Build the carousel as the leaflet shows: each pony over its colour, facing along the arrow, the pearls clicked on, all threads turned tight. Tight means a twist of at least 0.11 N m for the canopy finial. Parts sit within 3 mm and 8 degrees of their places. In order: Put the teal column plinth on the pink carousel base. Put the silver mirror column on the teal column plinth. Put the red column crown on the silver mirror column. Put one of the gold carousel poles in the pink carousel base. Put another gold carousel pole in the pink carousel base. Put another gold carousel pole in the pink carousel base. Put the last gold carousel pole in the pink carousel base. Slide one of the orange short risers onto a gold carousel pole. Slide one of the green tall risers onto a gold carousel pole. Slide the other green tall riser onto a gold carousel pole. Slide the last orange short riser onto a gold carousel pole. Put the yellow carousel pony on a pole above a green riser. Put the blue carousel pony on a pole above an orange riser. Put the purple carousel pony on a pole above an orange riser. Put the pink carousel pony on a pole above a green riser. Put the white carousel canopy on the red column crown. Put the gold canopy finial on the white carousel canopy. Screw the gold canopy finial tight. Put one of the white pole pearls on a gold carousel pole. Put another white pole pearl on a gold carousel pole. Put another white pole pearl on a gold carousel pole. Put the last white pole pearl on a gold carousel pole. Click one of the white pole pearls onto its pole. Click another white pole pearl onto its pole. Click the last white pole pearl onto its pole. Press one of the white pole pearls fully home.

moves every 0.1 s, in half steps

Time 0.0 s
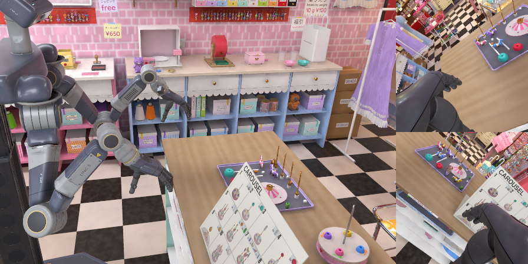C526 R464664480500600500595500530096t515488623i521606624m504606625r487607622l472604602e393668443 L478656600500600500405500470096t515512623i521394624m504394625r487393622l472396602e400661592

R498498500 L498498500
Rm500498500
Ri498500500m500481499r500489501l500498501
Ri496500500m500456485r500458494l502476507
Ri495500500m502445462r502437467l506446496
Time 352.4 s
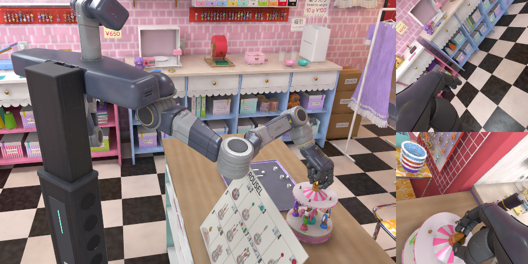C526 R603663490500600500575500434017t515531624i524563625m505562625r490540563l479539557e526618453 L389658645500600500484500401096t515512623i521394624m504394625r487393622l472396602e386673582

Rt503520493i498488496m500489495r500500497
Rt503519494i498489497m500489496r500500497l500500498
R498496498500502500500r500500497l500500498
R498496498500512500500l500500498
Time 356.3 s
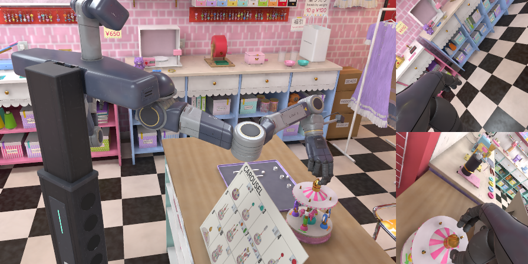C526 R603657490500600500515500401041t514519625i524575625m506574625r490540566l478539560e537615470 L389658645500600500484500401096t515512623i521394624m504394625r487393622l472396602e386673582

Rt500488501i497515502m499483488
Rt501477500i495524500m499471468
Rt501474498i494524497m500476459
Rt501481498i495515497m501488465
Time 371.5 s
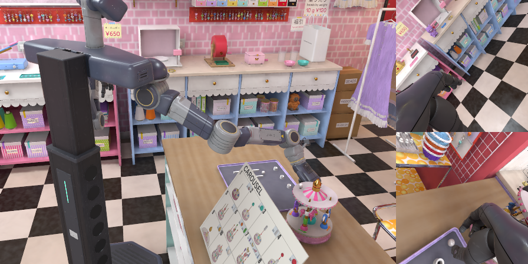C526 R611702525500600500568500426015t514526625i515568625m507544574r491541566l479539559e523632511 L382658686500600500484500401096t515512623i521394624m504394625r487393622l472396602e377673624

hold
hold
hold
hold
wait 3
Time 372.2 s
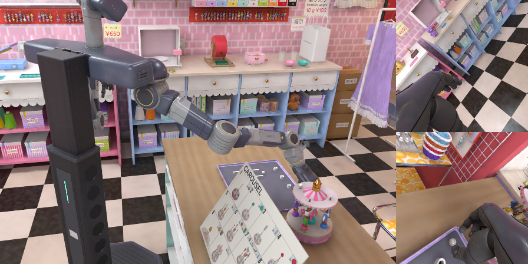C526 R611703525500600500568500426015t514526625i515568625m507544574r491541566l479539559e523633512 L382658686500600500484500401096t515512623i521394624m504394625r487393622l472396602e377673624

R498508500
R498518502
R496520503
R496516501
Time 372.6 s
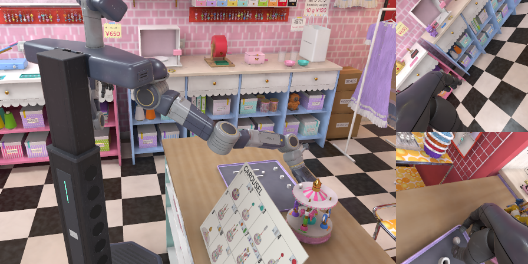C526 R611707526500600500568500426015t514526625i515568625m507544574r491541566l479539559e523635513 L382658686500600500484500401096t515512623i521394624m504394625r487393622l472396602e377673624

R498510498
R498506498
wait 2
Rt501500499
hold
Rt501506500i500496500
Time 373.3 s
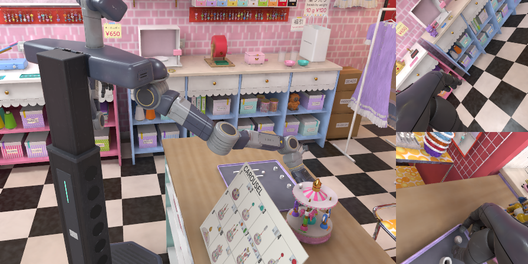C526 R611708526500600500568500426015t515526624i515568625m507544574r491541566l479539559e523635514 L382658686500600500484500401096t515512623i521394624m504394625r487393622l472396602e377673624

Rt500504500
Rt500504500i500496500
Rt500504500i501495500
Ri501495500
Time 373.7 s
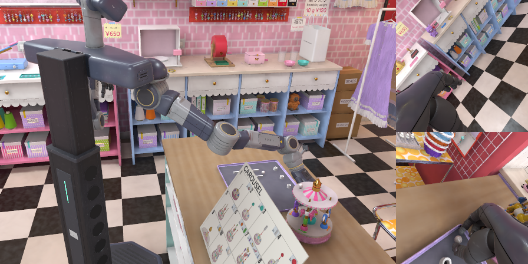C526 R611708526500600500568500426008t515531624i515564625m507544574r491541566l479539559e523635514 L382658686500600500484500401096t515512623i521394624m504394625r487393622l472396602e377673624

Rt500503500i501495500
Rt500504500i500495500
Rt499500500i500499500
Rt500503499i500496499m500500498r500500499l500500499
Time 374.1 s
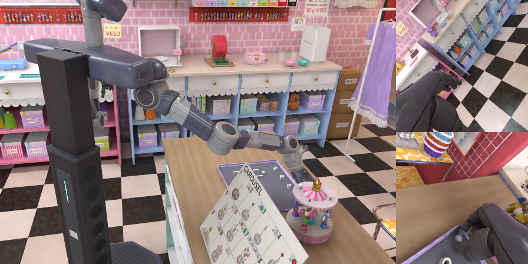C526 R611708526500600500568500426004t515533625i516561626m507544574r491541566l479539559e523635514 L382658686500600500484500401096t515512623i521394624m504394625r487393622l472396602e377673624

Rm500500497r499500498l500500498
Rt501505499i501494499m500500497r499500497
Rm500500497l500500498
Rr500500498
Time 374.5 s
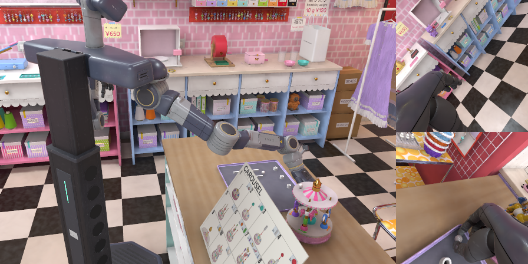C526 R611708526500600500568500426003t515534624i516560626m507544571r490541563l478539557e523635514 L382658686500600500484500401096t515512623i521394624m504394625r487393622l472396602e377673624

hold
hold
R498484500
R498466500e504480487
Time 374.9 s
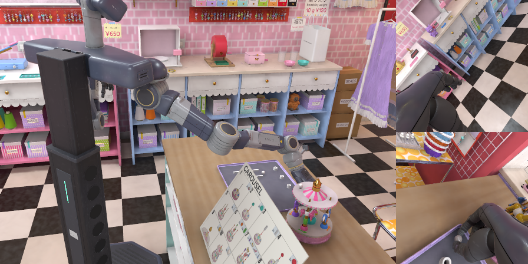C526 R611707526500600500568500426003t515534625i516559626m507544570r490541562l478539556e523635513 L382658686500600500484500401096t515512623i521394624m504394625r487393622l472396602e377673624

R498446498
R496434499
R498420498
R498412498
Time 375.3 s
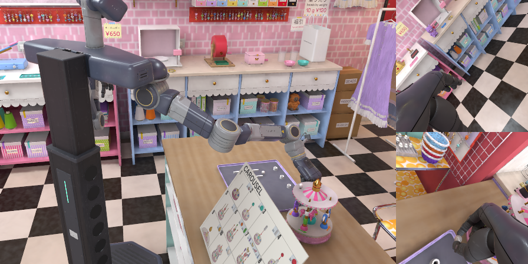C526 R611693526500600500568500426003t515534625i516559626m507544570r490541562l478539556e523629508 L382658686500600500484500401096t515512623i521394624m504394625r487393622l472396602e377673624

R497410492500496500500e503460475
R497410482500492500500e497454468
R497412462500484500500
R496420446502478502500
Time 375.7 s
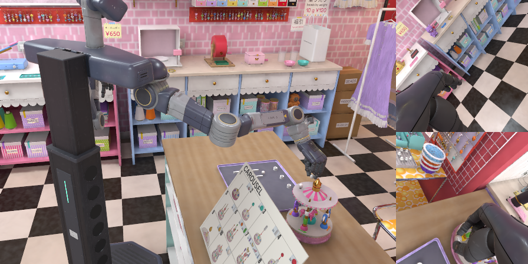C526 R611674521500600499572499431003t516534625i516559626m507544570r490541562l478539556e522620501 L382658686500600500484500401096t515512623i521394624m504394625r487393622l472396602e377673624

R497434436502474502500
R499450434500470500500
R499470436500472498500
R498486442500476498500
